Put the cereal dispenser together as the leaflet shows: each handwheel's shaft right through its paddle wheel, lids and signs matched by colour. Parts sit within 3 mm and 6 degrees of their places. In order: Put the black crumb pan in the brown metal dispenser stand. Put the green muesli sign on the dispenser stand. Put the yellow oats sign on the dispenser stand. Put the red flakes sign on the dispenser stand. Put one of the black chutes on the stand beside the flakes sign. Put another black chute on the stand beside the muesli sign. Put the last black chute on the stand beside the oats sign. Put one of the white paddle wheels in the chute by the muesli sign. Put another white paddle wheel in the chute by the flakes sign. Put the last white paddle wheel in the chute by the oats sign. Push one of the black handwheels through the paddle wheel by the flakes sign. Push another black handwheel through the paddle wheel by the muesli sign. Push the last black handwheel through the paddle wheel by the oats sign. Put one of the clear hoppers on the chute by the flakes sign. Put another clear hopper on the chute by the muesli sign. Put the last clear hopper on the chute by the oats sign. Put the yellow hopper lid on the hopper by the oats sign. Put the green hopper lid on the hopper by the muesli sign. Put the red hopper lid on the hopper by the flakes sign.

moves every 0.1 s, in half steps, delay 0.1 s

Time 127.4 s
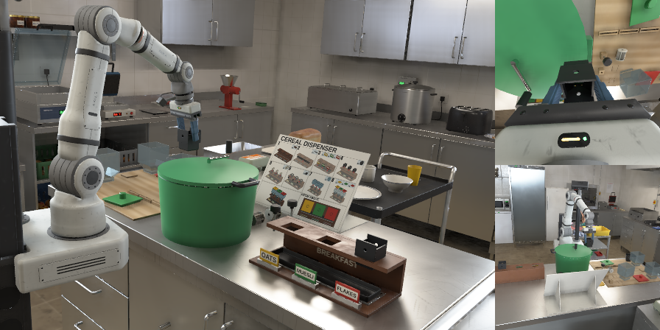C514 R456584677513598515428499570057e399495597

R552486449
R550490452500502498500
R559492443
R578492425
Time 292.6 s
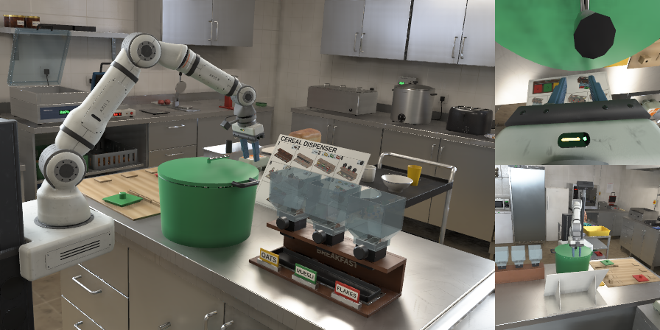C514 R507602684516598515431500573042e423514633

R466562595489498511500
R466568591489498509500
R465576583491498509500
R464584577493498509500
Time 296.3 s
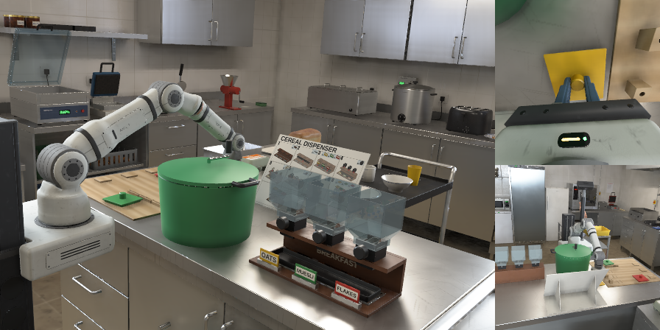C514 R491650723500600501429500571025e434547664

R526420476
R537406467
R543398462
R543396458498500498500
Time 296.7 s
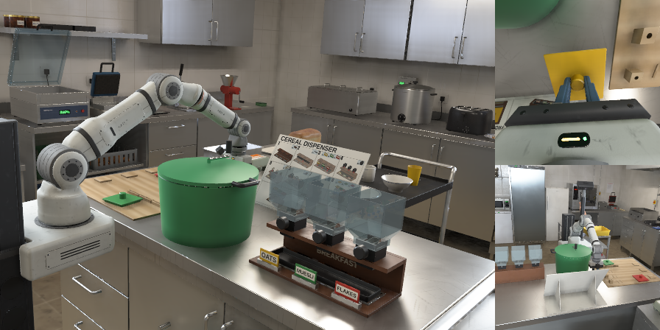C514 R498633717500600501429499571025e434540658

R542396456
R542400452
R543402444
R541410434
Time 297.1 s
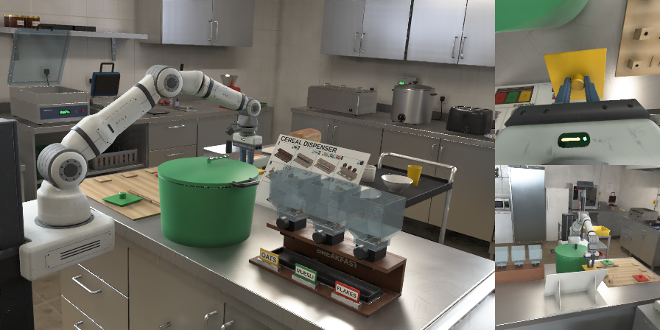C514 R505615709501600500429500571025e434535653

R538414427
R535424419
R533434417
R526450426500498500500
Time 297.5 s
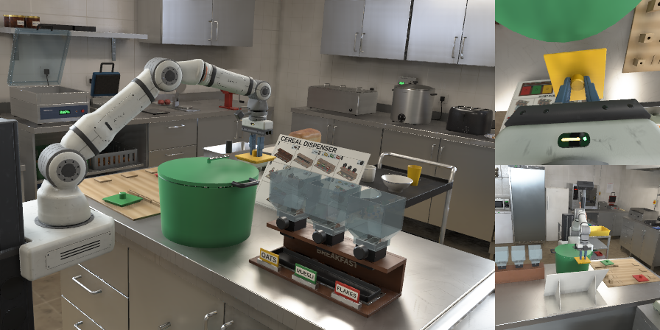C514 R513597692501600501429500571025e435528642

R521464438
R517472442
R519472438500500500500
R523466420502498500500
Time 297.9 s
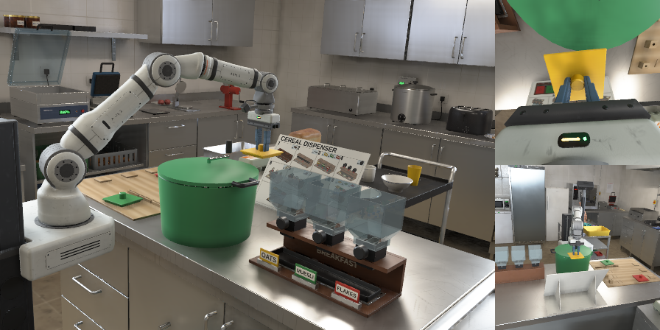C514 R517591681501600501429500570025e435525637

R526462403
R529464391
R531470389
R531476389
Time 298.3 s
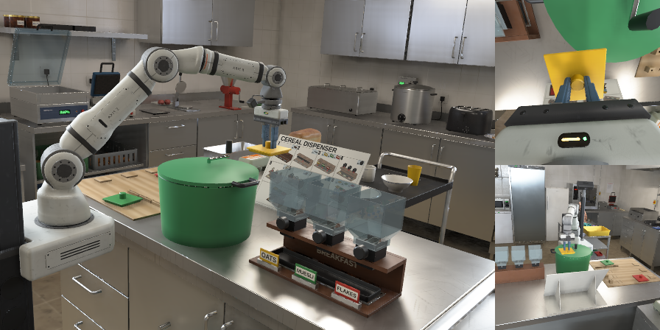C514 R523584659501600502428499569025e436520625

R529480391
R526484403
R521490418
R518496430498500500500
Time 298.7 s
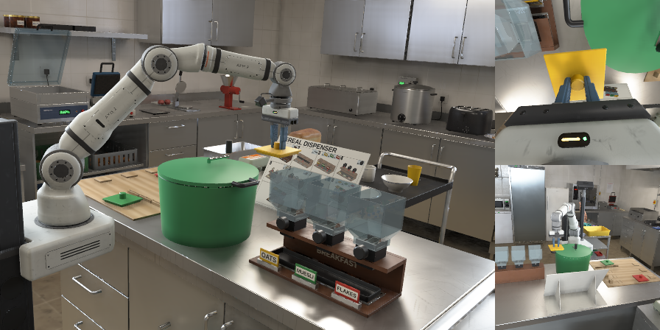C514 R528581640502600502428500569025e437519617

R518496430
R523494414
R527494397
R527496391498502500500
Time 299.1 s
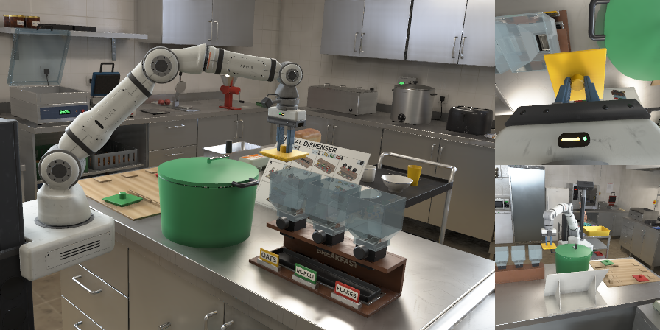C514 R532580626501600502428500569025e439520612

R524496400
R517496422
R515500443
R510504455
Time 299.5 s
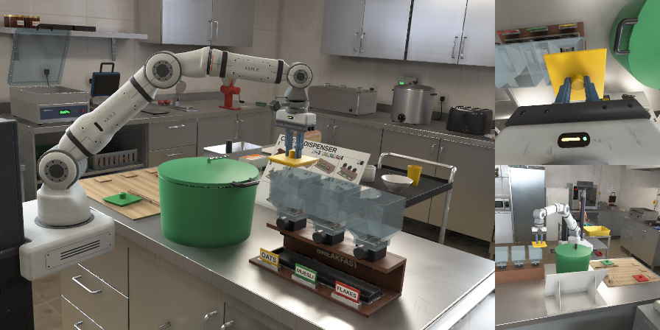C514 R536580606501600501428500570025e443523603

R509508459
R507512465
R504514478
R501514492
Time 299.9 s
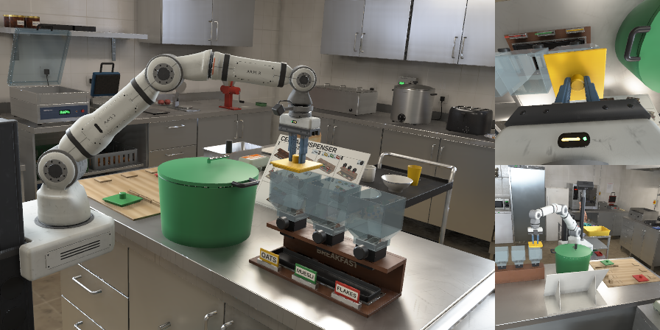C514 R538582599501600501428500570025e444524600

R500510498
hold
hold
hold
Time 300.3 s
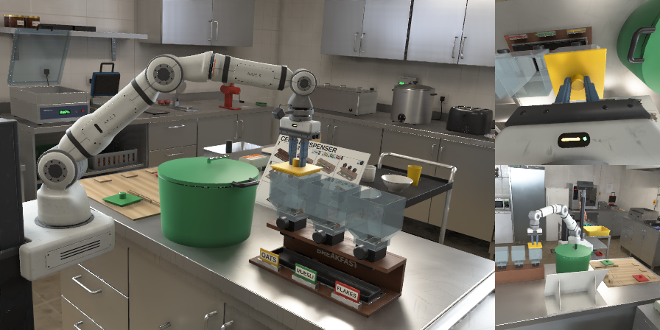C514 R538583599501600501428501570025e445525600

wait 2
R500502500502502502500
R500504502
R500510502
R500512500
R498514498
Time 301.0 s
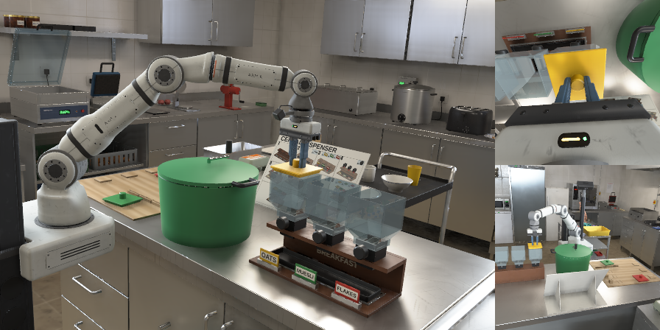C514 R538585600501600502429499570025e445525600

R500516498
hold
R500504500
hold
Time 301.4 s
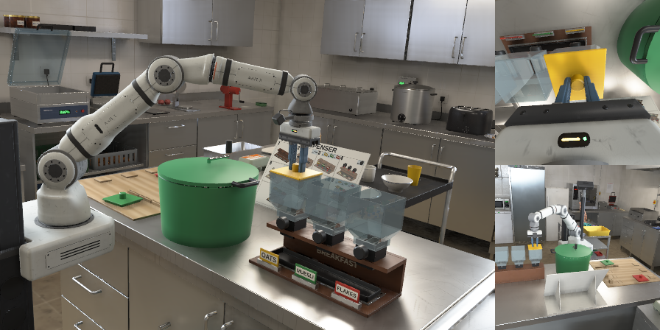C514 R538587599501600501429499570025e445525600

hold
hold
R500500500500500500515
R500500500500500500511
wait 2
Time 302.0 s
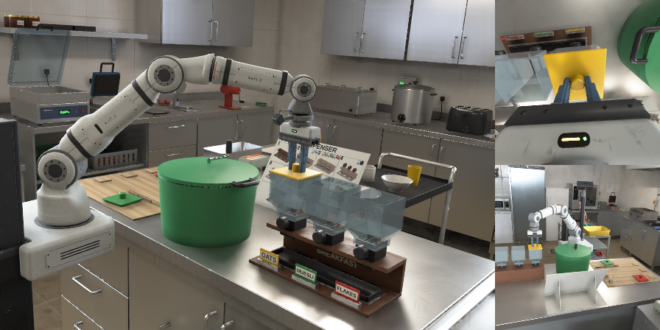C514 R538587599501600501429499570036e445525600

hold
hold
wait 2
R500478498
R498456500
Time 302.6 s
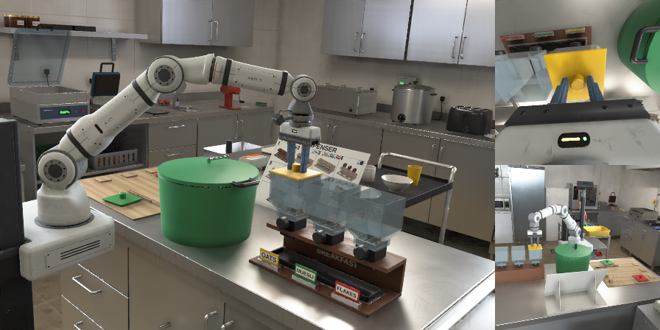C514 R538587599501600501429499570036e445525600

R490448505500502498500
R477456514500506496500
R452466530499510494500
R430472546499514492500
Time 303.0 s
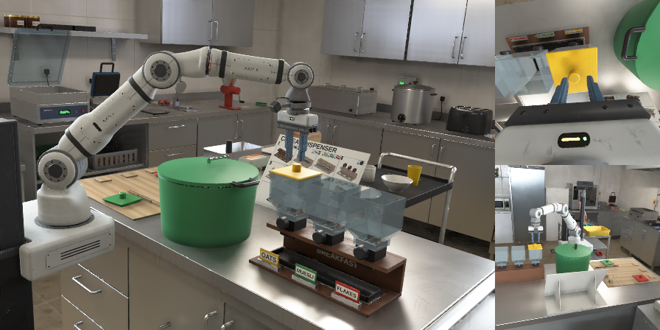C514 R534577602503600501432501573036e439519601

R411482560499518492500
R405490562499520492506
R403496562501518492500
R403498562501518492500
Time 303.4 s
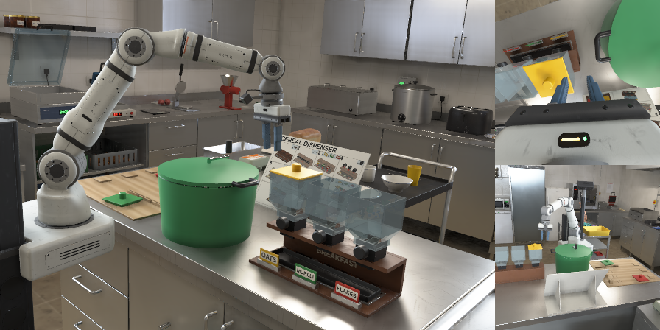C514 R515575614509600500442505581037e419505605

R401500563501518492500
R403502562503518492500
R405502562503518492500
R403502562503518494500
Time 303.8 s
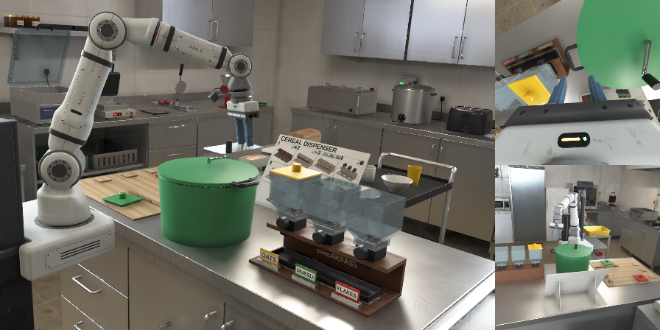C514 R496576627516599500453508588042e399497607

R403506564503518494500
R405510564503516494500
R405514564503516494500
R405518564503516494500
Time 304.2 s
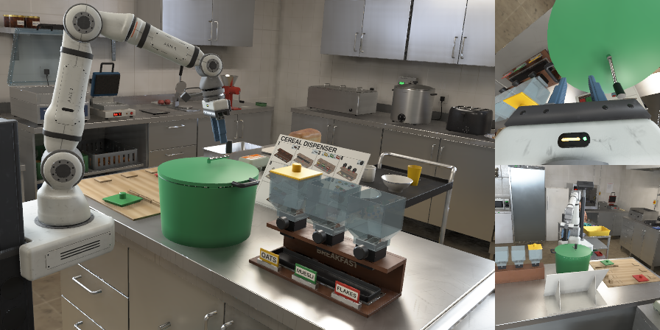C514 R477578639521598499464508593042e383494606

R407524564503514494500
R409530564503514494500
R411534564505514494500
R411536566505512494500
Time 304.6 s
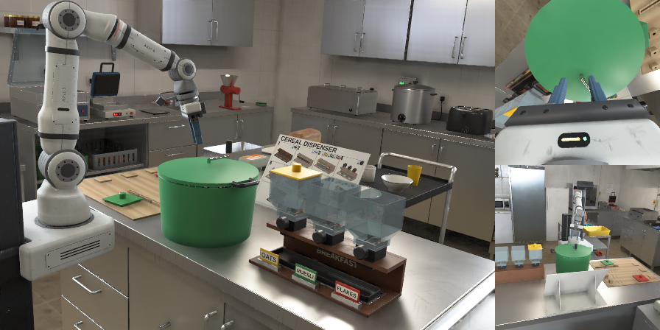C514 R459584652526597499475508596042e374493602

R411540566504512496500
R413544564504512496500
R417548563504512496500
R417550563504510496500
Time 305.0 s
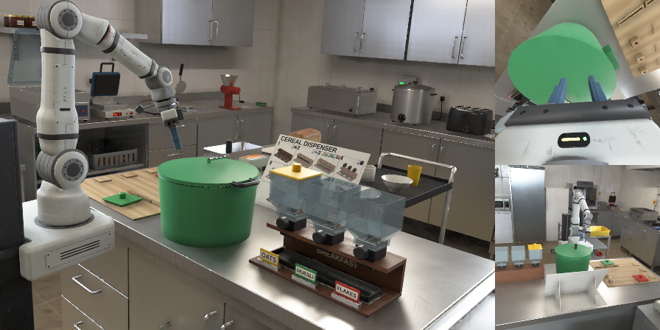C514 R441592665530595498484507598042e373493602

R417554565504510496500
R419556565504510496500
R419558563504510496500
R419558563504510496500
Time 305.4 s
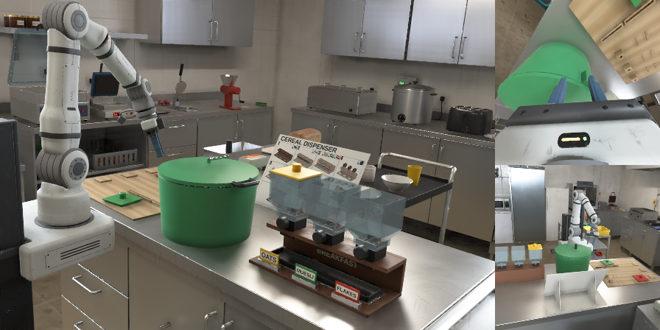C514 R427601676533594498490506599042e375493607

R421560563504510496500
R421560563504510496500
R421560563504510496500
R421562563504510498500
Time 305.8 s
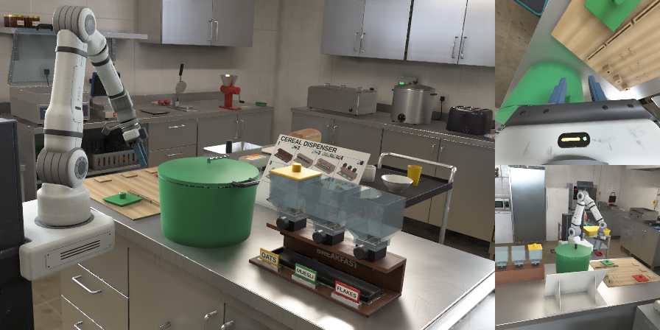C514 R412613688537593497497504600042e376495621

R423564563504508498500
R425568561504508496500
R427570558504508496500
R430570554504508498500
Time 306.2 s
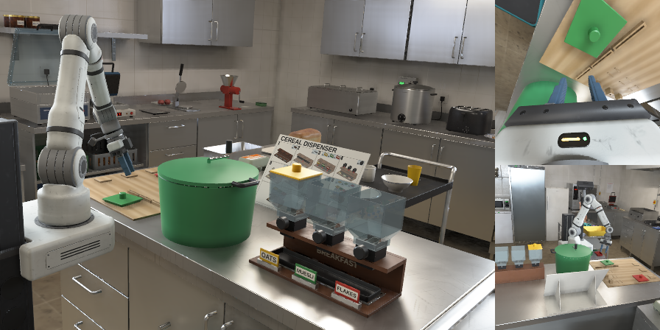C514 R394628702540592497505502600042e371503644

R444564545504508498500
R457556536502506498500
R474544524
R487532513502502500500
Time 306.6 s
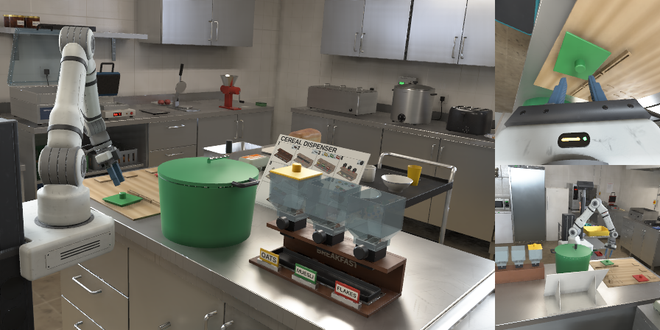C514 R386638709542591496509501600042e367510655

R498518504
R502510500
hold
hold
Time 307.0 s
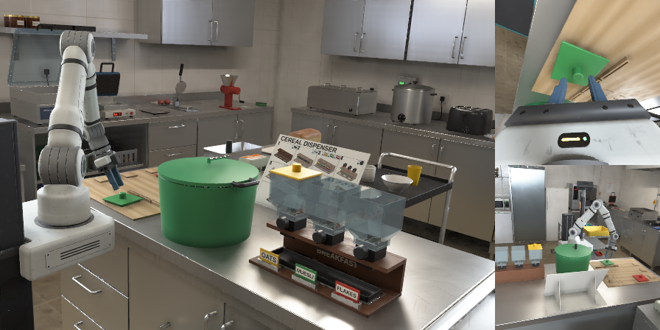C514 R385642710542591496510500600042e366513660

hold
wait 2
R508518499
R516536499
R520546496498498502500
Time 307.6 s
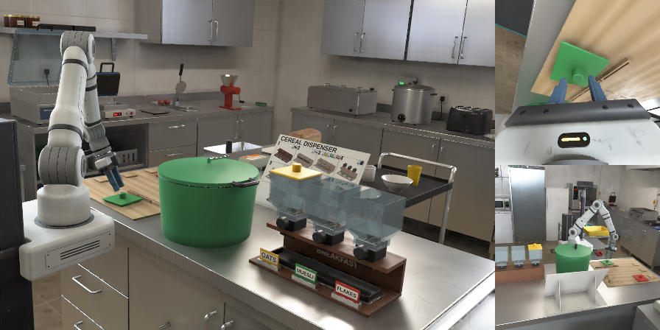C514 R387645710542591496510500600042e366514662

R518538498
R510522497500500500500
hold
hold
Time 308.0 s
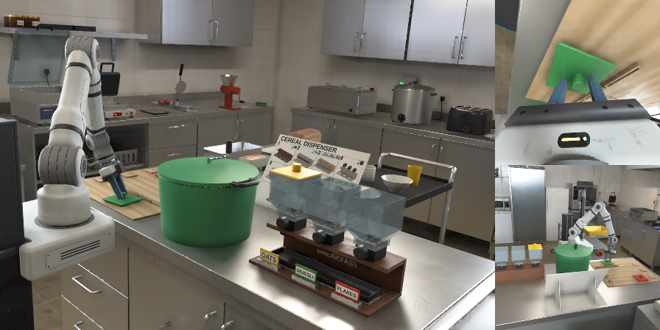C514 R389650710541591496509500600042e367517666

R500500500500500500460
R500500500500500500460
R500500500500500500460
hold
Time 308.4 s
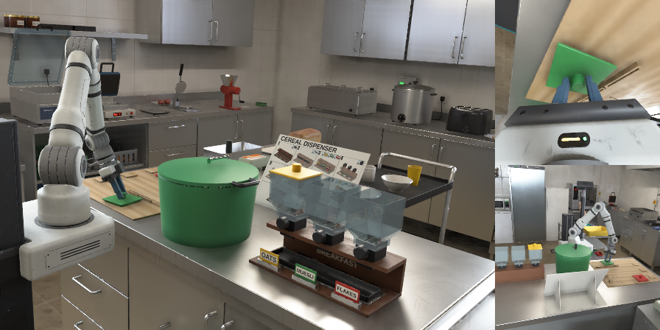C514 R389651710541591496509500600026e367517666

hold
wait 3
R502480498
R506456496
R517430487
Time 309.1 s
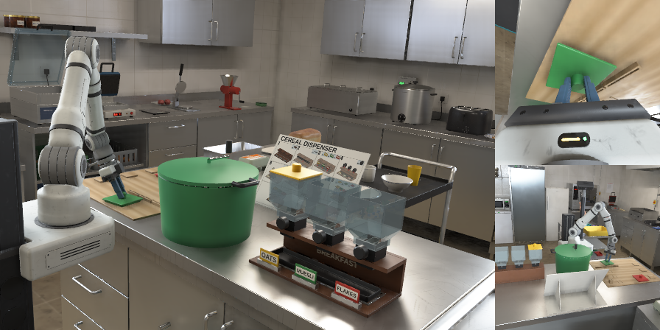C514 R389650710541591496509500600025e367517665

R532414473500502500500
R549398462500504500500
R560388453500504498500
R570386446500504498500
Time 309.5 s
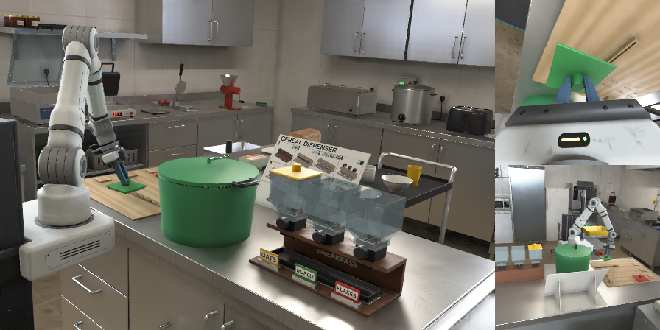C514 R395634705541591496510500599025e371507651

R577390441
R585396439
R587402438498502498500
R579414443
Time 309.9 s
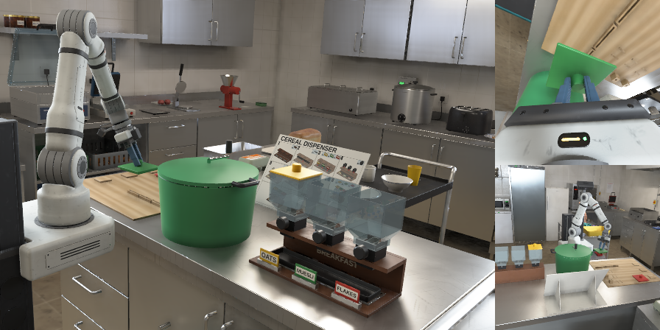C514 R411609692541591496512499599025e376496622

R570428452
R555446465498500498500
R546458472
R548460470
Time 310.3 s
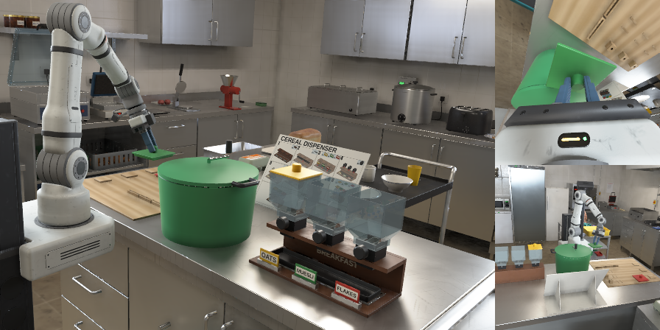C514 R423597683541591495512500599025e375494612

R563452457
R583444439498502500500
R598442425
R608446421
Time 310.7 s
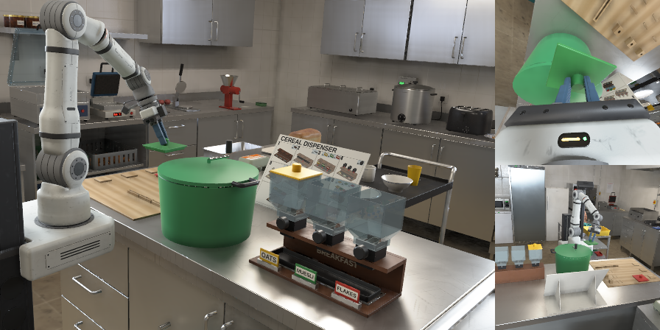C514 R438587673540591494513501599025e373493603

R611452416500502498500
R613460414500504498500
R613468412500504498500
R615474412500504498500
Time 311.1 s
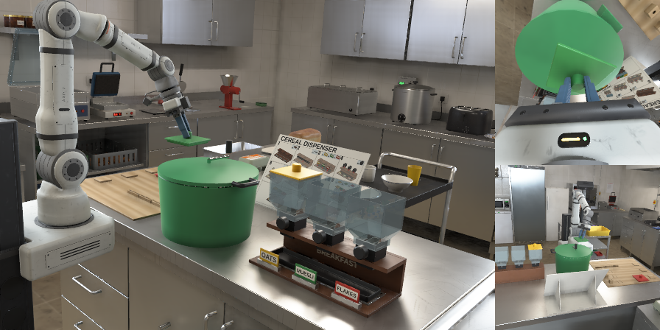C514 R459578656540591494514500599025e372493601

R615480410500504498500
R615484410
R615488410500504498500
R617492408
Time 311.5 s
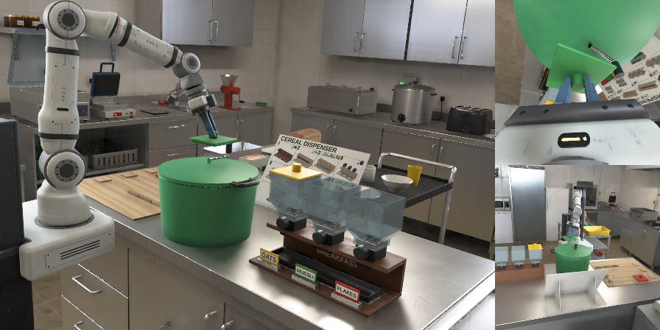C514 R481574638540591494516500599025e380493604

R617494408500504500500
R617496408500504500500
R615498408502504498500
R615500408502504498500
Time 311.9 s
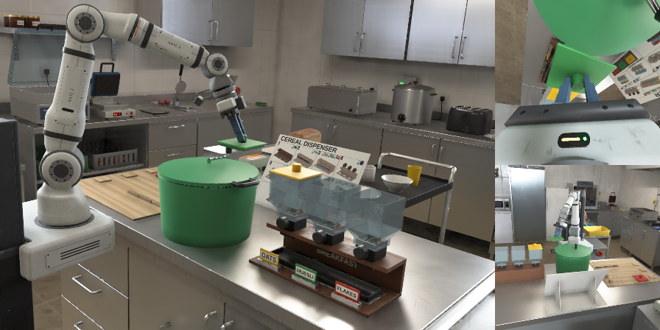C514 R501573622540592493518499598025e391495605

R615498408500504498500
R617500408500504500500
R617502410500504500500
R617506410500506498500
